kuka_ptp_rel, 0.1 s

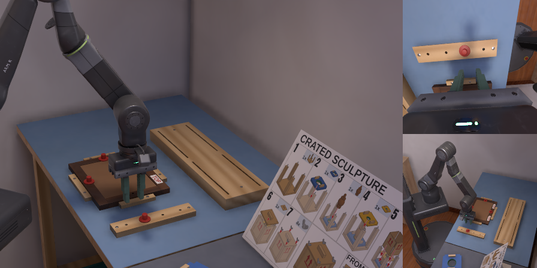R joints 52 41 104 0 36 79, 263 -364 64, 0 0 -100, -75 66 0, 28. Torso joints 472. Base. Camera -984 -976 905, 85 30 -43, 34 -94 3

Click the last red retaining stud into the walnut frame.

PTP_REL {A1 1.33, A2 0.62, A3 -1.16, A4 -0.01, A5 0.53, A6 -1.33}
